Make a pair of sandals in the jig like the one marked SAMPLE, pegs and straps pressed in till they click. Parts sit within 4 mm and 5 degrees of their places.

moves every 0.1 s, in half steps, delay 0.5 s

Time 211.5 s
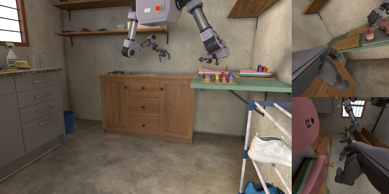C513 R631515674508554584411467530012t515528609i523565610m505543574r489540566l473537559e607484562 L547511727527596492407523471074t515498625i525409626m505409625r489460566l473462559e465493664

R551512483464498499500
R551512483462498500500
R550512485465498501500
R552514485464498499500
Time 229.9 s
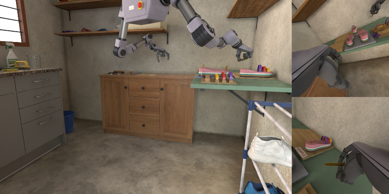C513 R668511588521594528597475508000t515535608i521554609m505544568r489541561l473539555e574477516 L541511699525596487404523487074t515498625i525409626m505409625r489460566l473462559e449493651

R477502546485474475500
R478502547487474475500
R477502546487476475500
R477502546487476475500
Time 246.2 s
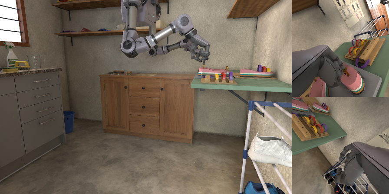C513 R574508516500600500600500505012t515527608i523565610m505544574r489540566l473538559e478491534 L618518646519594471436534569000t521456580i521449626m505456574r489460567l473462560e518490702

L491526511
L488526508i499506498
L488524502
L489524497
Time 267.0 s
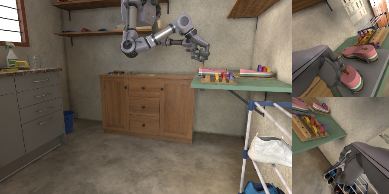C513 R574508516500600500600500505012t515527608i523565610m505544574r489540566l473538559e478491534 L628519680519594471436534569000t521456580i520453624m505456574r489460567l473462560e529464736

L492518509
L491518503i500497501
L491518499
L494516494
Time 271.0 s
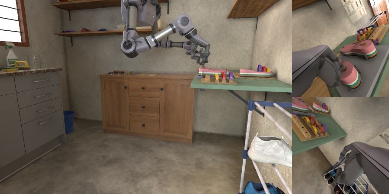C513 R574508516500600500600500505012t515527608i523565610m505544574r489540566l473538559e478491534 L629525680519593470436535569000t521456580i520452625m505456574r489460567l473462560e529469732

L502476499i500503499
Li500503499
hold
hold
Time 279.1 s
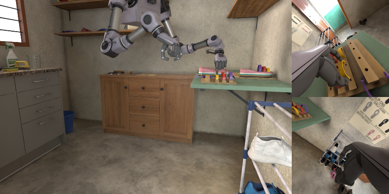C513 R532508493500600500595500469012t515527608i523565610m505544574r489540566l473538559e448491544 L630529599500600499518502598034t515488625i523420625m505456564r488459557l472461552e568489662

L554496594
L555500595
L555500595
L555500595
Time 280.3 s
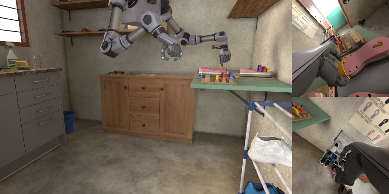C513 R532508493500600500595500469012t515527608i523565610m505544574r489540566l473538559e448491544 L658521648499600497518503598035t515488625i523420625m505455563r488458556l472460551e589465693

Lt502491499r500499500
hold
hold
L501508497503498501500
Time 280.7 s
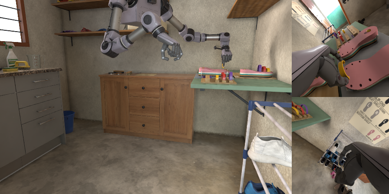C513 R532508493500600500595500469012t515527608i523565610m505544574r489540566l473538559e448491544 L667522664499600497518503598035t515488625i523420625m505455563r488458556l472460551e596459690

L503516497504496501500
L503518497
L500518500502500499500
hold
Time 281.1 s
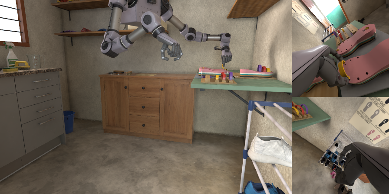C513 R532508493500600500595500469012t515527608i523565610m505544574r489540566l473538559e448491544 L668523666499600497518503598035t515488624i523420625m505455563r488457556l472460551e598458687

L499504498
hold
hold
Lt501493500i499506500
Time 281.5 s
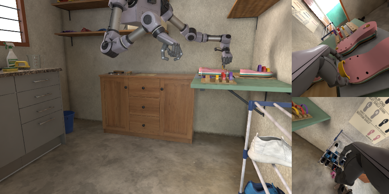C513 R532508493500600500595500469012t515527608i523565610m505544574r489540566l473538559e448491544 L668526665499600499516501599035t515488624i523421625m505455563r488457556l472460551e599458685

Lt501498500i500502500
Lt500501500i500499500
hold
Li500499500
Lt500501500i500499500
Lt500503500i500497500
Lt500506500i501494500m500501503r500501503l500501502
Lm500501507r500501505l500501504
Lt500503500m500502507r500501505l500501504
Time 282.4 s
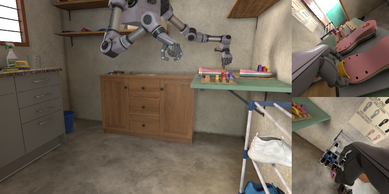C513 R532508493500600500595500469012t515527608i523565610m505544574r489540566l473538559e448491544 L668527665499600500516500599038t515490624i524419626m505455563r488457556l472460551e599458684

L500496500m500500506r500501505l500501505
L501478502t500499500i500499500m500500505r500501505l500501504
L500460500r500501504l500501504
L494454487r500501503
L483462468
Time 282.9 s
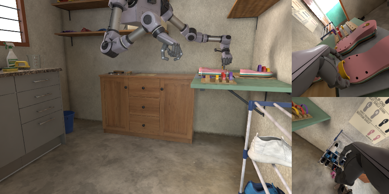C513 R532508493500600500595500469012t515527608i523565610m505544574r489540566l473538559e448491544 L668528665499600500516500599045t515495624i524414626m505457568r488458559l473461553e599458684

L467478439
L454492414
L449500403
L451502403
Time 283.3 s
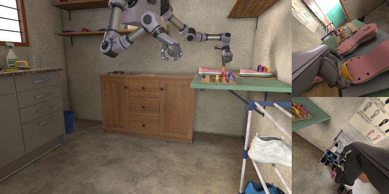C513 R532508493500600500595500469012t515527608i523565610m505544574r489540566l473538559e448491544 L668522665499600500516500599045t515495624i524413626m505457574r489459565l473462558e598458687

L451500405
L451500405497502499500
L451500405
L451500405
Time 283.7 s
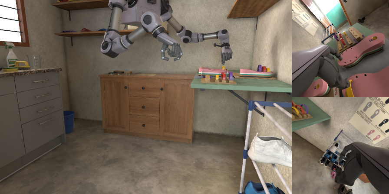C513 R532508493500600500595500469012t515527608i523565610m505544574r489540566l473538559e449491544 L660517650499600500516500599045t515495624i524413626m505457574r489460566l473462559e591462694

L451500403
L451500403
L451500403
L451500403
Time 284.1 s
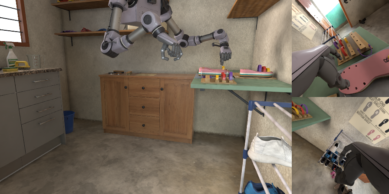C513 R532508493500600500595500469012t515527608i523565610m505544574r489540566l473538559e449491544 L649518629500600500517500599045t515495624i524413626m505457574r489460566l473462559e585471688

L451500405
L449502403499502498500
L451512409
L458526417
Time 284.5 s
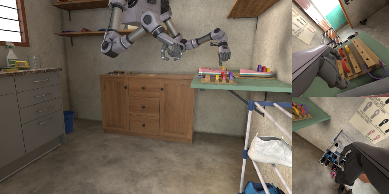C513 R532508493500600500595500469012t515527608i523565610m505544574r489540566l473538559e449491544 L637517605500600499517501599045t515495624i524413626m505457574r489460566l473462559e576484668

L473540444
L487548475
L497532497
hold
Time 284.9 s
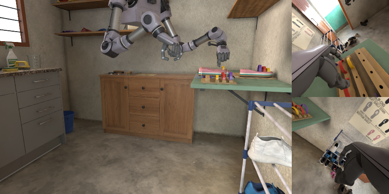C513 R532508493500600500595500469012t515527608i523565610m505544574r489540566l473538559e449491544 L628518586500600499518501598045t515495624i524413626m505457574r489460566l473462559e569488652

hold
L501500502
hold
hold
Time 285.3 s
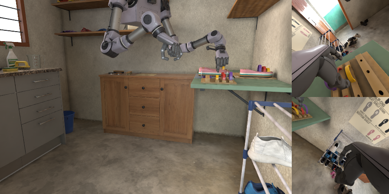C513 R532508493500600500595500469012t515527608i523565610m505544574r489540566l473538559e449491544 L622527576500600499518501598045t515495624i524413626m505457574r489460566l473462559e561489639

L499518498t500499500i500502500
L499538498t500494500i500507500m500500499r500500499l500500499
L500538500t500499500i500502500m500500501r500501500l500500501
L500530500i500498500r500501500
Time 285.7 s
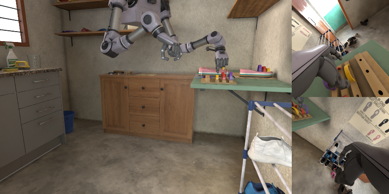C513 R532508493500600500595500469012t515527608i523565610m505544574r489540566l473538559e448491544 L622527576500600499518501598045t515495624i524413626m505457574r489460566l473462559e561489639

L502524499m500500501r500500501l500500501
L500522500
L500514500t500501500r500499500
hold
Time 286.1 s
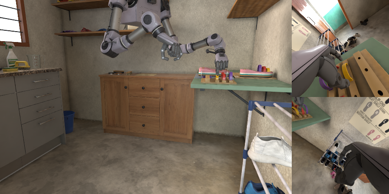C513 R531508493500600500595500469012t515527608i523565610m505544574r489540566l473538559e448491544 L622532576500600499518501598040t515492624i524417626m505457573r489460566l473462559e560489639

hold
hold
Lt500497500i500503500
Lt500494500i499507500
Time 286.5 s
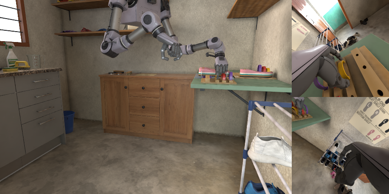C513 R532508493500600500595500469012t515527608i523565610m505544574r489540566l473538559e448491544 L622538576500600499518501598043t515494624i524413626m505457575r489460566l473462560e560490639

Lt500491500i499510500
Lt500490500i499511500
Lt500501500i500501500
Lt501497500i500505500m500500498r500500499l500500498
Lt501493500i499507499m500500497r500500497
Lm500500497l500500497
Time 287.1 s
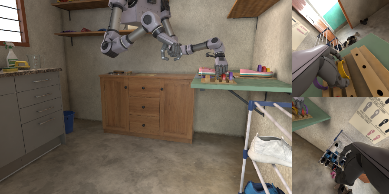C513 R532508493500600500595500469012t515527608i523565610m505544574r489540566l473538559e448491544 L622538576501600499518501598037t515490624i524419626m505457575r489460566l473462560e560490639

Lt501490499i500509499m500500497r500500497
Lm500500497r500500497l500500498
Lm500500497l500500498
Lm500500497r500500497l500500498
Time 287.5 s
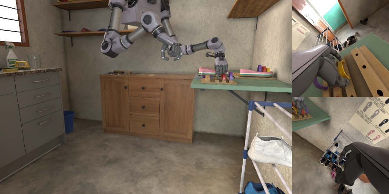C513 R532508493500600500595500469012t515527608i523565610m505544574r489540566l473538559e448491544 L622538576500600499518501598036t515490625i523420626m505457574r489460566l473462559e560490639

hold
L500490500m500500497r500499497l500499498
L500474500
L500462500m500500497r500499498l500499498
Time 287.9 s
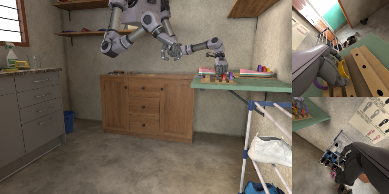C513 R532508493500600500595500469012t515527608i523565610m505544574r489540566l473538559e448491544 L622538576500600499518501598035t515489624i523421626m505457569r489460561l473462555e560490639

L500460500
L501458502m500499498r500499498l500499498
L504456505
L516460522
L535472554
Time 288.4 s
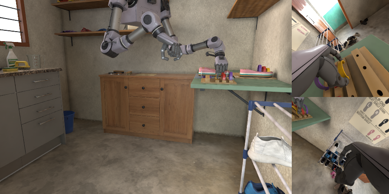C513 R532508493500600500595500469012t515527608i523565610m505544574r489540566l473538559e448491544 L622535576501600499518501598035t515489624i523421626m505457566r488459558l473461554e560490639

L550486580
L556494591
L559500596499498503500
L559502594
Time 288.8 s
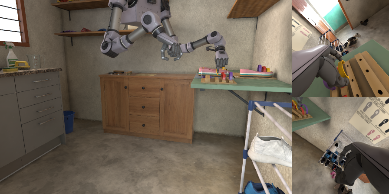C513 R531508493500600500595500469012t515527608i523565610m505544574r489540566l473538559e448491544 L623526577501600499518501598035t515489624i523421626m505456563r488458556l472460551e561489639

L559500596
L558500597
L559500596
L559500594
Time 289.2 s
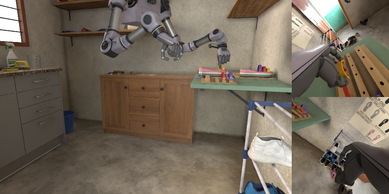C513 R532508493500600500595500469012t515527608i523565610m505544574r489540566l473538559e448491544 L634521595500600499518501598036t515489624i523421626m505456563r488458556l472460551e573486660

L553504583500498500500
L540512565
L524514540
L510506518
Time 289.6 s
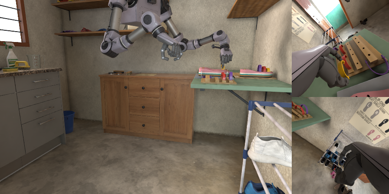C513 R532508493500600500595500469012t515527608i523565610m505544574r489540566l473538559e448491544 L647522616500600499517501598036t515489624i523421626m505456563r488458556l472460551e583477676

hold
hold
hold
L499510498
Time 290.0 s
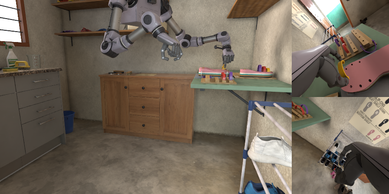C513 R532508493500600500595500469012t515527608i523565610m505544574r489540566l473538559e448491544 L656523631499600498516502599036t515489624i523421626m505456563r488458556l472460551e588472681

L499520498501500502500
L499520498
L500516500
hold
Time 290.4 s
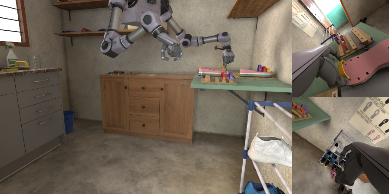C513 R532508493500600500595500469012t515527608i523565610m505544574r489540566l473538559e448491544 L658523633499600498516502599036t515489624i523421626m505456563r488458556l472460551e589471682

hold
L500500500
hold
Lt501493500i499507499
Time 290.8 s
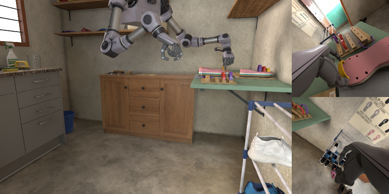C513 R532508493500600500595500469012t515527608i523565610m505544574r489540566l473538559e448491544 L658527633498600499516502599036t515489624i523421626m505456563r488458556l472460551e589472679

Lt500498500i500502500
Lt500501500i500499500
hold
Lt500501500i500499500
